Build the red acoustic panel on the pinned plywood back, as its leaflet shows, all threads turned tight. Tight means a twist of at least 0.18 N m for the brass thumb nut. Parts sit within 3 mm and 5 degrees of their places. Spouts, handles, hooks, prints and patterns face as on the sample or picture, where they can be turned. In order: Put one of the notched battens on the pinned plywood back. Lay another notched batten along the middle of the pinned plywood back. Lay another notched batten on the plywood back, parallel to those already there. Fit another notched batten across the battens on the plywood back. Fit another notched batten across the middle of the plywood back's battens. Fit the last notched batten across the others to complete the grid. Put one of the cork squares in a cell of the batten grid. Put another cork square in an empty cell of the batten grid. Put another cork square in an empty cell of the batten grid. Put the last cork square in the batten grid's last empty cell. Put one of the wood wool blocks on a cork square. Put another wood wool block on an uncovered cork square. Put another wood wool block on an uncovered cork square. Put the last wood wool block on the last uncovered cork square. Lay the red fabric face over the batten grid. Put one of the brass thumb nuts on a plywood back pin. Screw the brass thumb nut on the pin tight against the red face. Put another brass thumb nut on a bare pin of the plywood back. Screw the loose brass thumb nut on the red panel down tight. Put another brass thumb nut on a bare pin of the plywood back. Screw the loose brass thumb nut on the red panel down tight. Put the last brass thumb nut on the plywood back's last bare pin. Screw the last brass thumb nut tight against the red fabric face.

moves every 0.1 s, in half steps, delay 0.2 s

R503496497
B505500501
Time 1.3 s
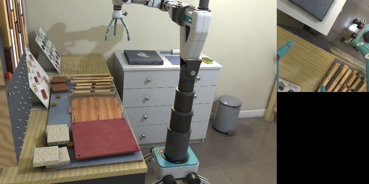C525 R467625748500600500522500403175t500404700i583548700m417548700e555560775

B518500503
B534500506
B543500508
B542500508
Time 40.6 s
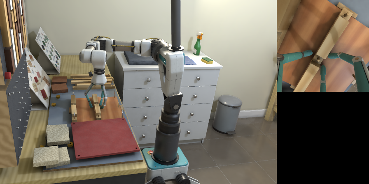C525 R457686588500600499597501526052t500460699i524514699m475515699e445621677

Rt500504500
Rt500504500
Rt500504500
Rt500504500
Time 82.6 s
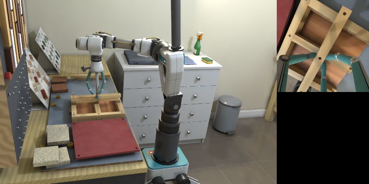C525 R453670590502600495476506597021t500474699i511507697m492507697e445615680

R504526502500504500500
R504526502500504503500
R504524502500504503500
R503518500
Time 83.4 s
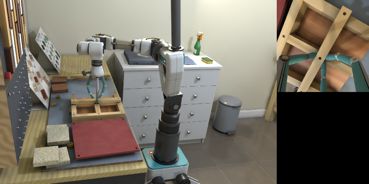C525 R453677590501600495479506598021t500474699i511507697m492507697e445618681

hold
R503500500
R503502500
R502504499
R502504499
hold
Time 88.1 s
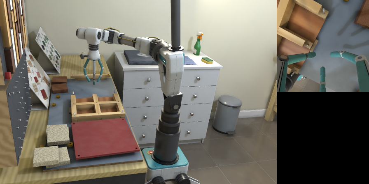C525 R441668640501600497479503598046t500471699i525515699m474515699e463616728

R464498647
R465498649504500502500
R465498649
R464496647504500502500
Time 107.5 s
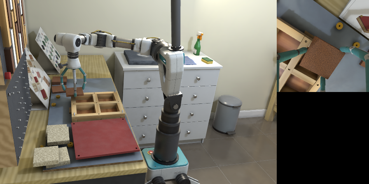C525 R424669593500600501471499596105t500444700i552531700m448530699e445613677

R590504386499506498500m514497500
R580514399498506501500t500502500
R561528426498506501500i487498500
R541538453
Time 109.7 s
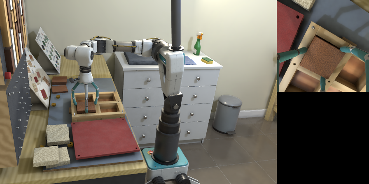C525 R442678569500600500476500597105t500444700i552531700m448530699e446617657

R503500495t500498500i501501500m499501500
R504500492
R507500489
R505500488
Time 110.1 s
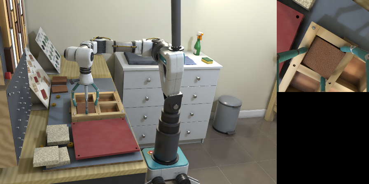C525 R442679568500600500476500597109t500442700i554532699m447532699e446617656

R507500486
R505500488t500497500i502500500m498500500
R505500491t500492500i504501500m496501500
R504500492500500500500t500491500m495501501
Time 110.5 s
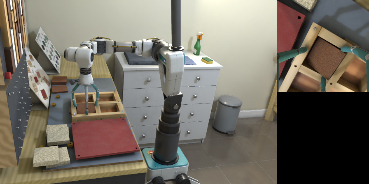C525 R442679567500600500476500597111t500442700i555533699m446532699e447617655

Ri504500501
Rt500499500i502500500
Rt500502500m497499500
Ri500499500
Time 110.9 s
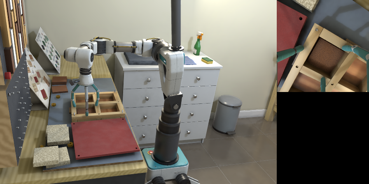C525 R443678566500600500476500597122t500433700i559534700m442534700e447617654

Rm499499500
Rt500501500
Ri499499500m500499500
hold
R503496500
R501478502m501499499
R496458508t500498500i500501500m499500499
R480448538i500501500m500501500
R460452570i499500500m501500500
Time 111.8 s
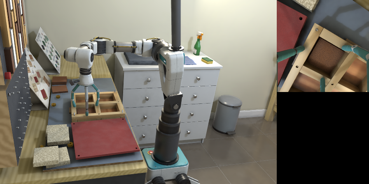C525 R442677566500600500476500597119t500435700i558533699m442533699e447616654

R441468601
R430480619m501500500
R426490627
R423494629
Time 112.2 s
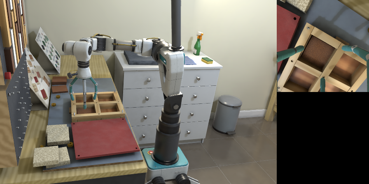C525 R436671577500600500476500597120t500434700i558534699m442533699e445614666

R423498629
R423498629503502500500
R424498631
R424498631
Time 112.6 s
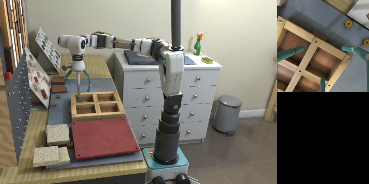C525 R424670597500600500476500597120t500434700i557534699m442533699e446614684

R422498631
R422498631500502500500
R422498631
R424498631
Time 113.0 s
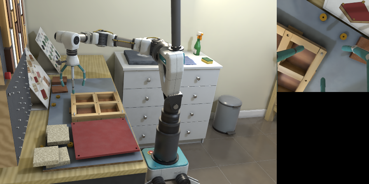C525 R412670617500600500476500597120t500434700i557534699m442533699e449615698

R424498631
R424498631
R422496631
R422496631501502502500
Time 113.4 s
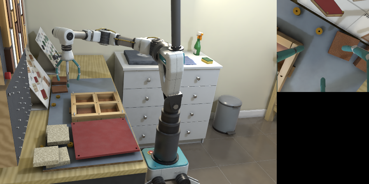C525 R400670638501600500477500597120t500434700i557534699m442533699e452615709

R422496631
R425498628
R429502624
R435510612
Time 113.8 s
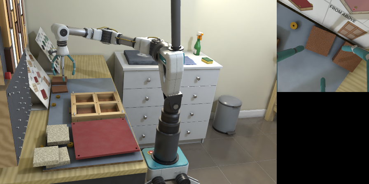C525 R387670658501600500478500598120t500434700i557534699m442533699e455614715

R451524585
R470536554
R486532527
hold
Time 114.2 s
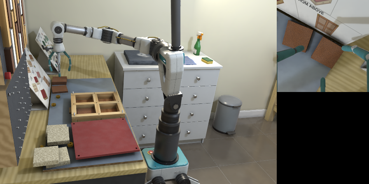C525 R378673675501600500478500598120t500434700i557534699m442533699e456615716

hold
hold
hold
hold
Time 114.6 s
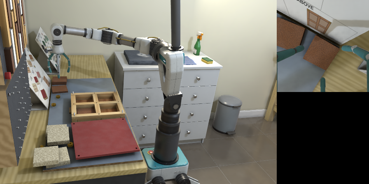C525 R376676677500600500478500598120t500434700i557534699m442533699e456616717

hold
hold
R503496497
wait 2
R503514497
R504530499
R504542499
R503542500
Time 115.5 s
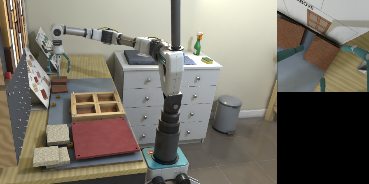C525 R376678677500600500478500598120t500434700i557534699m442533699e456617717

R502536499
R503532497
R503522497
hold
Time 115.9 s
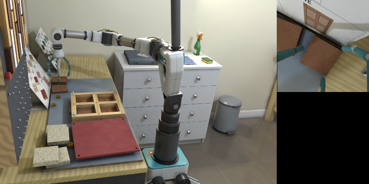C525 R376685677500600500478500598120t500434700i557534699m442533699e456620717

hold
Rt500503500i498498500m503498500
Rt500505500i496497500m505497500
Rt500505500i496497500m505497500
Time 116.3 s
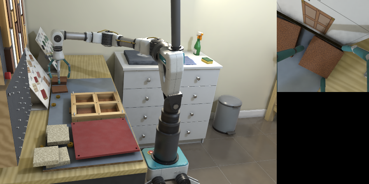C525 R376686677500600500478500598119t500434700i557533699m443533699e456620717

Rt500505500i495497500m505497500
Rt500505500i495498500m505497500
Rt500501500i499500500m501500500
Rt500504500i494497500m507497500
Rt500508500i488493500m513493500
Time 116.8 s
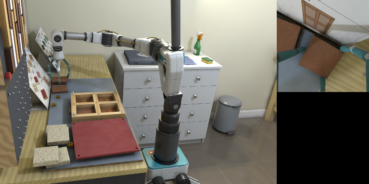C525 R376686677500600500478500598108t500441700i554531699m447530699e456621717

Ri487493500
Ri487494500
Ri487495500m513495500
hold
Ri487495500m513496500
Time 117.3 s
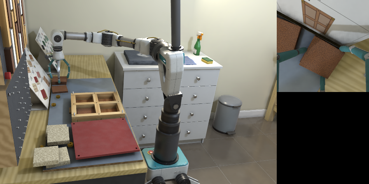C525 R376686677500600500478500598105t500443700i553529699m449529699e456621717

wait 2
R504476499
R504450499i486496500m513496500
R508414491
R518394477e498452491
R542408447
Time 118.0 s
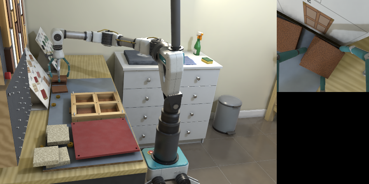C525 R376681677500600500478500598105t500444700i553530699m448529699e456618717

R566436416
R583466394500498500500
R593484383
R596492378t500504500i487497500m514497500
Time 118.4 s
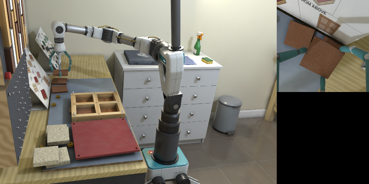C525 R384670667500600500478499598105t500444700i553530699m448529699e456613717

R598496377
R598498377
R598498377
R599498375499498498500
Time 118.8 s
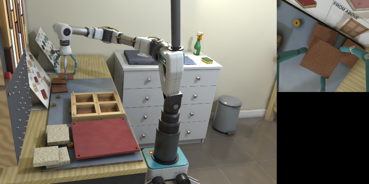C525 R398669648499600500477499597105t500444700i553530699m449530699e455614714

R598498377
R596498375
R596496375t500503500m514497500
R596496375e477496426
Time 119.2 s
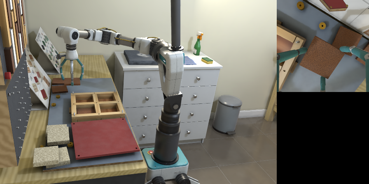C525 R412669629499600500477500597105t500444700i553530699m449530699e451615707

R596498378499498498500
R591504385i486497500
R582514398
R562530425
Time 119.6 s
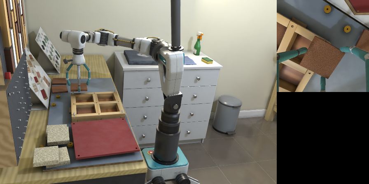C525 R426669610500600500476500597105t500444700i553530699m449530699e448614694

R540540451
R522534476500500500500
Ri486497500
hold
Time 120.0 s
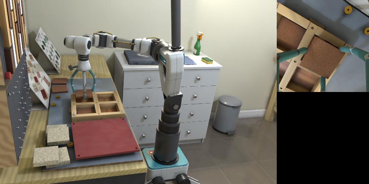C525 R434674600500600500476500597105t500444700i553530699m449530699e446616687

R503500497
hold
hold
hold
R503504497
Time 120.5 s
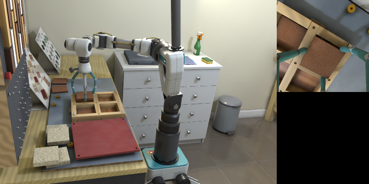C525 R434676600500600500476500597105t500444700i553531699m448530699e446617687

R502510496
R503516495
R503516495t500502500i490498500m510498500
Rt500501500i497499500m503499500
Rt500499500i501500500m499500500
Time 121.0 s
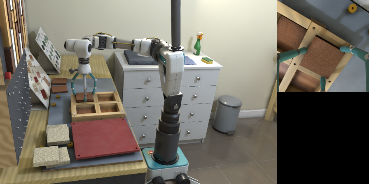C525 R434678599500600500476500597105t500444700i553531699m448530699e446618686

R503500495i501501500m499501500
R504500492t500499500
R504498489
R505498488t500497500i499499500m501499500
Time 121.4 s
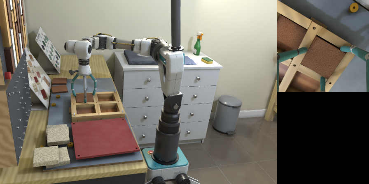C525 R434678599500600500476500597108t500443700i554532699m447531699e446618686

R505498488
R507498489t500495500i501500500m499500500
Rt500495500i503502500m497502500
R503498495i504502500
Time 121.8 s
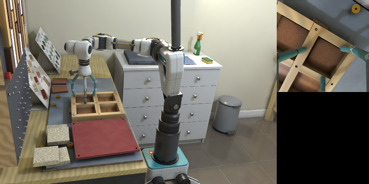C525 R435679597500600500476500597110t500440700i554531699m447531699e446618684

Rm498501500
hold
hold
R500478500
R497460505t500498500m498501500
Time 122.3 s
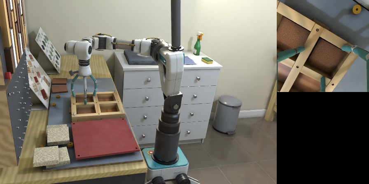C525 R435679597500600500476500597117t500436700i557533699m445532699e446618684

R476446525
R452448548500498500500t500498500
R424464571500496500500
R408480587500494500500
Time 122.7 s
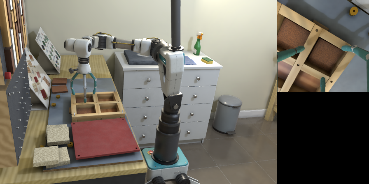C525 R433673598500600500476500597119t500434700i557533699m443533699e446615686

R402490595500492500500
R399494597501492502500
R399496597501492502500
R399498597501492502500
